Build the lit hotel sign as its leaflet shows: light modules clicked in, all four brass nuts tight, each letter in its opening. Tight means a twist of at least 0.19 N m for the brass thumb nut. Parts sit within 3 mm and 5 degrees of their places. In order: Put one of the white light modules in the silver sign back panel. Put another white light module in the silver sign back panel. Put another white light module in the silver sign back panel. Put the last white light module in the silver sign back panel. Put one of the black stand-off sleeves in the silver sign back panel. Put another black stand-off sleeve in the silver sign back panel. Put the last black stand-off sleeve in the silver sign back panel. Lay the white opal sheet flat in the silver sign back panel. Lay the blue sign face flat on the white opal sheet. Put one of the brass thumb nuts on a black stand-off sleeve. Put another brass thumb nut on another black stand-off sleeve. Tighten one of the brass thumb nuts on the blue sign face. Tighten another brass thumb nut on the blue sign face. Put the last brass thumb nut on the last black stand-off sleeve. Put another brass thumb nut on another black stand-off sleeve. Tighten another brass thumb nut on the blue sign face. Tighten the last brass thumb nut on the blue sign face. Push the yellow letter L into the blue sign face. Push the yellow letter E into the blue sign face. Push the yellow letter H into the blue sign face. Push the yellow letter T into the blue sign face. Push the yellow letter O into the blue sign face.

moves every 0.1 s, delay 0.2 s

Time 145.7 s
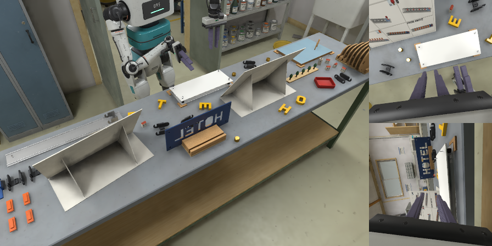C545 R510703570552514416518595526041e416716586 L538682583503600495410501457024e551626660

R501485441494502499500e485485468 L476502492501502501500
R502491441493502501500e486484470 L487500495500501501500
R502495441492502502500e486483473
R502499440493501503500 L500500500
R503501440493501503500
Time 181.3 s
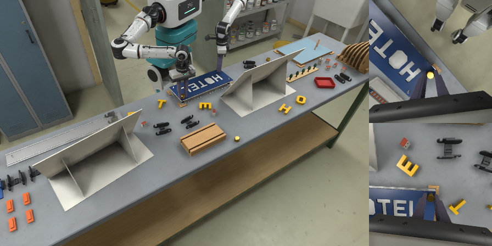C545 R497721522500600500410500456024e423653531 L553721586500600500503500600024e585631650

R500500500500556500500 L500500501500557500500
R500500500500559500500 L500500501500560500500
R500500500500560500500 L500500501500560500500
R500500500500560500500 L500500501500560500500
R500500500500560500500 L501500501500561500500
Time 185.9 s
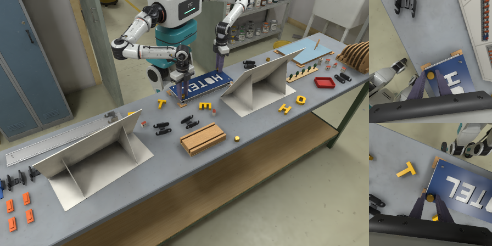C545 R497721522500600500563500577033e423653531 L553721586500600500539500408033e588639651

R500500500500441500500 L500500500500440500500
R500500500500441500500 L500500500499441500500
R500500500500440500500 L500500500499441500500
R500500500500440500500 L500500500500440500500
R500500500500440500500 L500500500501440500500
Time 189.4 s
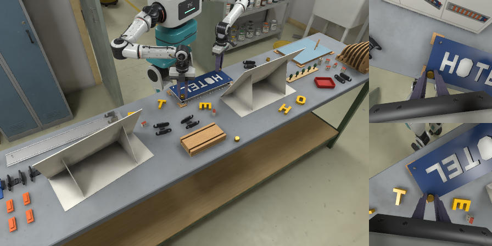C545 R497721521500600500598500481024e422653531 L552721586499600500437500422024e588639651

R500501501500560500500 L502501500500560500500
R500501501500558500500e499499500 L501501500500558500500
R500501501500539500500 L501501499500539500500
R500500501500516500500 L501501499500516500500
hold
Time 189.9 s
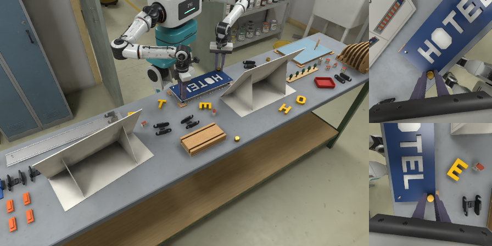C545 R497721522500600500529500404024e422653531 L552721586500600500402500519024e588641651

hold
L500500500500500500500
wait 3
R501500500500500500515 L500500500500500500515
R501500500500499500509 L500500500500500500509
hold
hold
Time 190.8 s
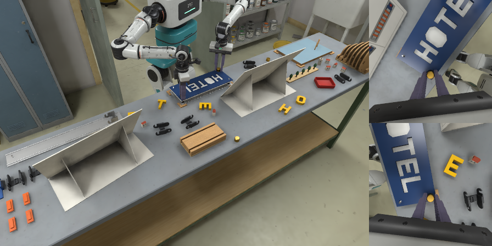C545 R497721522500600500522500402024e423653531 L552721586500600501404500526024e588642651

R500500500
R499500500500486500500 L500500500500484500500
R499500500500463500500 L500500499499461500500
R500500500500447500500 L501500499500447499500
R500500500500442500500 L501500500500442500500
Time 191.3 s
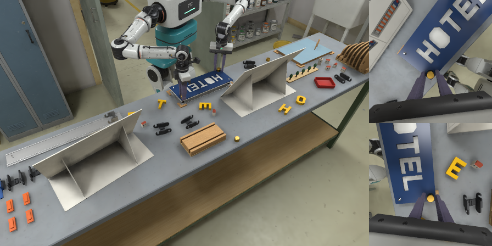C545 R497721522500600500538500408033e423653531 L552721586500600500400500509033e588642651

R500500500500441500500 L500500500500441500500
R500500500500440500500 L500500500500440500500
R500500500500440500500 L499500500500440500500
R500500500500440500500 L500500500500440500500e499495499
R500500500500441501500 L500500500500441500500
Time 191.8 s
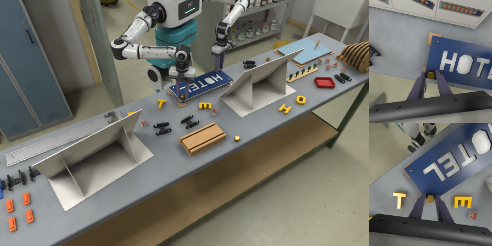C545 R497721522500600500600500492033e422653531 L553721586500600500446500416033e588641651

R500500500500441501500 L500500500500441500500
R500500500500440500500e499497500 L500501500500440500500
R500500500500440500500 L500500500499440500500
R500500500500440500500 L500500500499441500500
R500501500500441500500 L501500500500441500500
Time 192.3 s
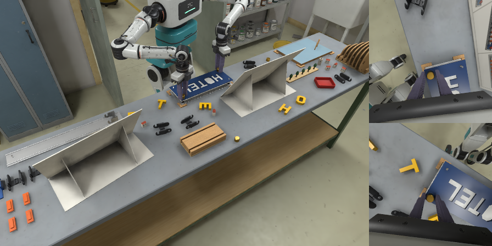C545 R497721522500600500551500586033e422653531 L553721586500600500553500415033e587639651

R500500500500441500500 L500500500500440500500
R500500499500440500500 L500500500500440500500
R500500500500440500500 L500500500500440500500e498492499
R500500500500441500500e501496499 L500500500500440500500
R500500500500441500500 L500500500500441500500
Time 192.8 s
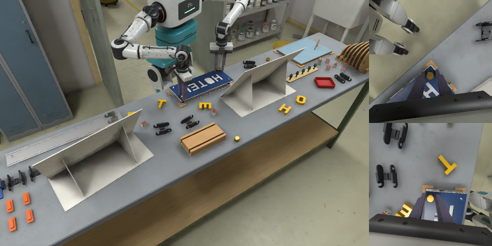C545 R497721522500600500444500583033e423653531 L553721586500600500599500510033e587638651

R500499500500440499500 L500500501500441500500
R500500500500440500500 L500500500500441500500
R500500500500441500500 L499500500500440500500
R500501500500441500500 L500500500500440500500
R500500500500440499500 L500500500500441500500
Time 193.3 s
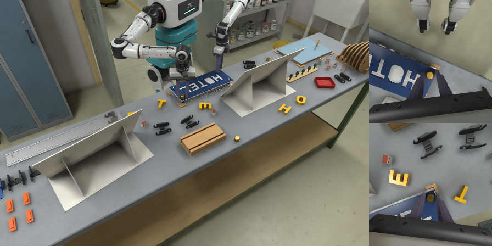C545 R497721522500600500401500486033e423652531 L553721586500600500534500594033e587634651

R500500500500453499480 L500500500500454500479
R500500500500478500500 L500500500500477500500
hold
R500500500500500500500
hold
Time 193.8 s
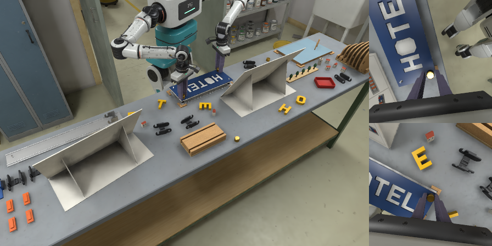C545 R497721522500600500438500422024e422653531 L553721586500600500459500591033e586632650

hold
R500500500500500500500
hold
R500500500500513500500 L500500500500514500500
R500500500500537500500 L500500500500537500500
R500500500500553500500 L500500500500553500500
R500500500500558500500e499498500 L500500500500558500500
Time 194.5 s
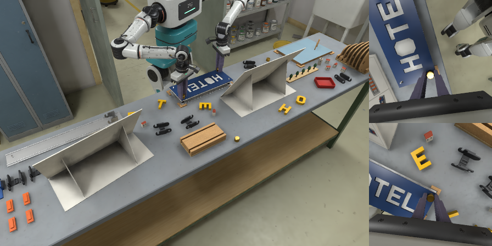C545 R497721522500600500432500427024e422653531 L553721586500600500467500594024e586633650

R500500500500559500500 L500500501500559500500
R500500500500560500500 L500500501500559500500
R500500500500560500500 L500500501500559500500
R500500500500559500500 L500500501500559500500
R500500500500559500500 L500500501500560500500
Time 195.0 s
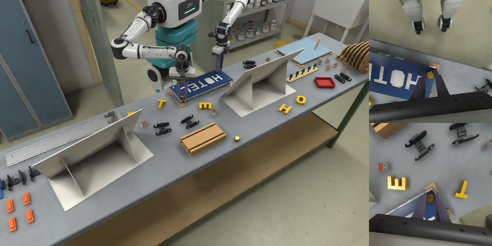C545 R497721522500600500403500524024e422653531 L553721586500600500566500575024e587636651

R500500500500559500500 L500500502500560500500
R500500500500559500500e500497500 L501500502500559500500e501500502
R500500500500559500500 L501500502500559500500
R499500500500559500500 L501500502501559499500
R499500500500559500500 L502500502501559499500
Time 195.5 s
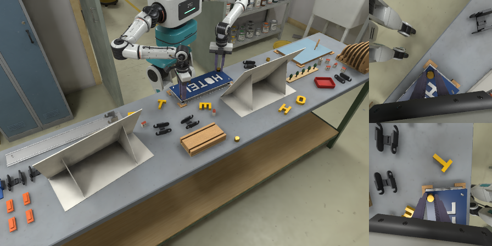C545 R497721522500600500478500598024e422653531 L552721586500600499596500473024e587638651

R499500500500560500500 L502500501500559499500
R500500501500560500500 L502500501500559500500
R500500501500559500500 L502500501500559500500
R500500501501559500500 L502500501500559499500
R500500501501559500500 L501500501500559499500
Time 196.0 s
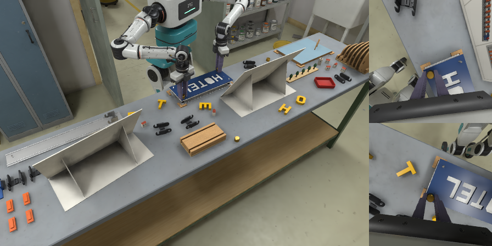C545 R497721521500600500578500562024e422653531 L552721586499600500519500402024e588640651

R500500500500560500500e499499500 L500500501500560500500
R500500500500547500500 L500500501500547500500
R500500500500523500500 L501500500501523499500
R500500500500507500500 L501500500501507499500
L501500500500502500500
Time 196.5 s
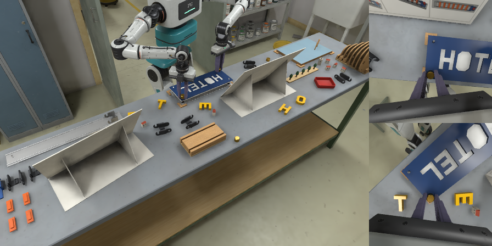C545 R497721522500600500594500466025e422653531 L552721586499600499426499433025e588641652

hold
hold
R500500500500518500500 L501500501500517500500
R500500500500532500500 L501500501500532500500
R500500500500524500500 L501500501500524500500
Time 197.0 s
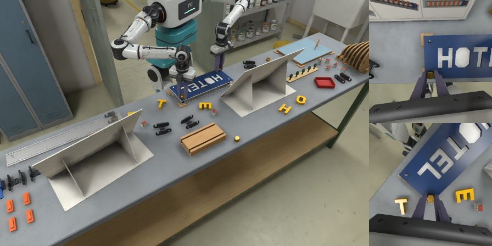C545 R497721522500600500592500460024e423653531 L552721586500600500422500438024e588641651

R500500500500510500500 L501500501500509500500
hold
hold
R500500500500517500500
R500500500500532500500
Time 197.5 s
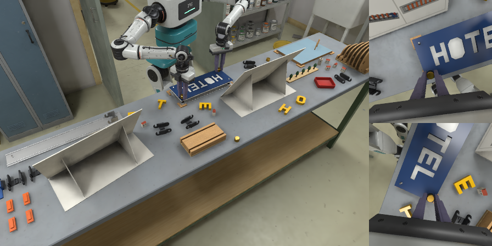C545 R497721522500600500575500434024e422654531 L552721586499600500407499464024e588642652

R500500500500524500500
R501500500500509500500
hold
hold
R501500500500517500500
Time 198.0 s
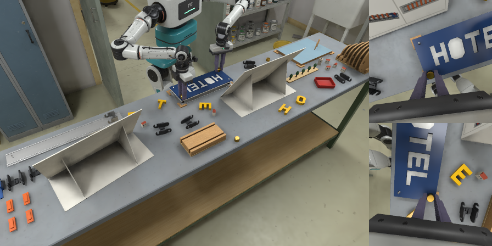C545 R497721522500600500552500414024e422654531 L552721586499600500407499464024e588642652

R501500500500532500500e499498500
R500500500500524500500
R500500500500510500500
hold
hold
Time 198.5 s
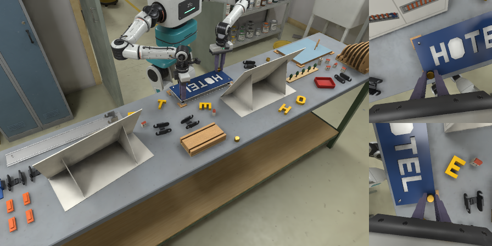C545 R497721522500600500525500403024e423653531 L552721586499600500407499464024e588642652

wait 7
R500500500500500500514
hold
hold
hold
hold
hold
hold
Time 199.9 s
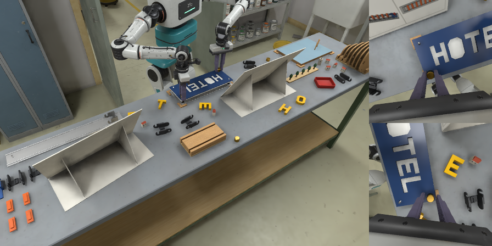C545 R497721522500600500523500403038e422653531 L552721586499600500407499465024e588642652

hold
R500500500500487500500
R500500500500465500500
R501500500500450500500
R501500501500445500500
R500500501500444500500
R500499500500444500500
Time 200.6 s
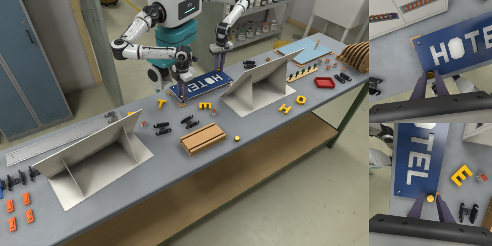C545 R497721522500600500562500422038e423654531 L552721586499600500406499465024e588642652

R500499499500444500500
R500500500500444500500
R500500501500444500500
R500500500500444500500
R500500500500457500500
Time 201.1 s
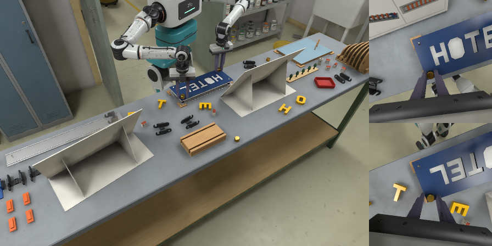C545 R497721522500600500599500516038e422654531 L552721586499600500406499465024e588642652

R501500500500479500500
hold
R500500500
hold
hold
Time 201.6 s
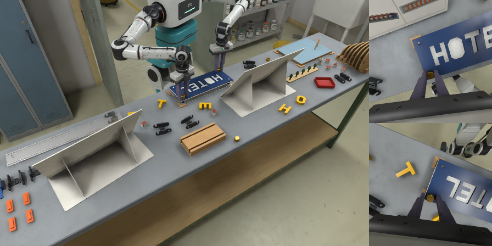C545 R497721522500600500572500569038e423654531 L552721586499600500406499465024e588642652

hold
R500500500500500500462
hold
hold
hold
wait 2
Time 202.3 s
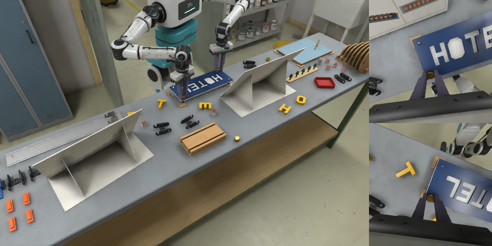C545 R497721522500600500572500569024e422654531 L552721586499600500406499465024e588642652

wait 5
R500500500500504500500
R500500500500510500500
R500500500500514500500
R500500500500516500500
R500500500500515501500
R500500500500511501500
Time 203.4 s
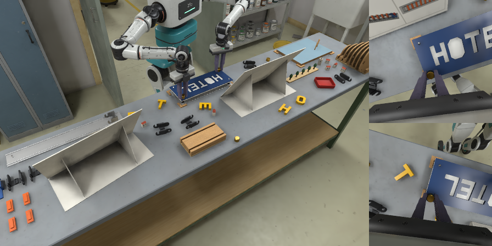C545 R497721522500600500580500560025e422654531 L552721586499600500406499465024e588642652

R500500500500508500500
R500500500500507500500
R500500500500506500500
R500500500500506500500
R500500500500506500500
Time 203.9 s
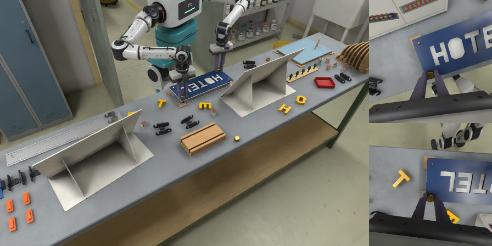C545 R497721522500600500590500544024e423654531 L552721586499600500406499465024e588642652

R500500500500499500500
hold
hold
hold
hold
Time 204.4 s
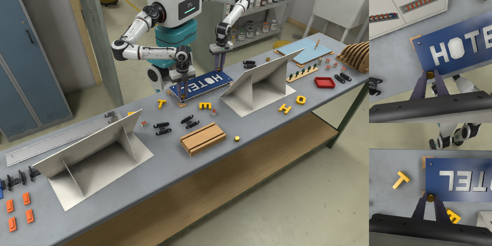C545 R497721522500600500591500541024e423654531 L552721586499600500406499465024e588642652

R500500500500500500515
R500500500500500500514
hold
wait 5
R500500500500498500500
hold
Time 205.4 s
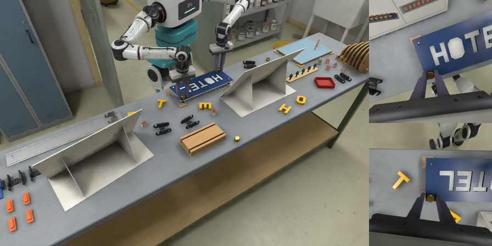C545 R497721522500600500591500541038e423654531 L552721586499600500406499465024e588642652

R501500501
hold
hold
hold
R500500500500500500462
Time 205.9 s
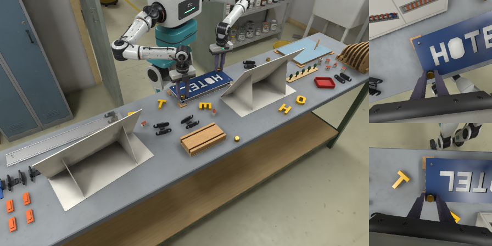C545 R497721522500600500591500542038e423655531 L552721586499600500406499465024e588642652

hold
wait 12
R500500500500501500500
R500500500500505500500
R500500500500510500500
R500500500500499500500
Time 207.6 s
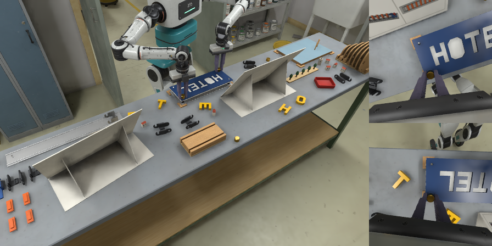C545 R497721522500600500591500542024e423655531 L552721586499600500406499465024e588642652

hold
hold
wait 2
R500500500500499500514
hold
hold
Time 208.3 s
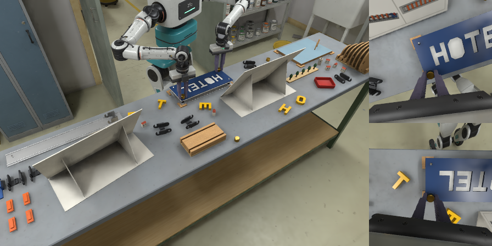C545 R497721522500600500591500541024e423655531 L552721586499600500406499465024e588642652

hold
hold
hold
R500489500 L501500500500500499515
R500478498 L501500500500500499509
R501472488499500499500
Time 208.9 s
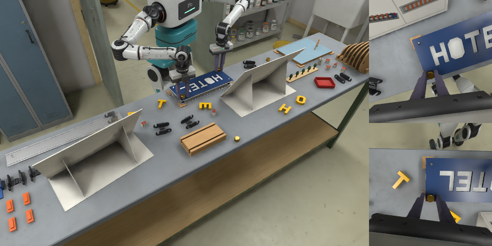C545 R497721522500600500591500541038e423655531 L552721586499600500406499465024e588642652

R500472474498499499500
R500479458496498499500 L500500500
R500487444495498498500 L499499500
R500493437494498497500 L499490500
R499497436493498497500 L501479501500497501506
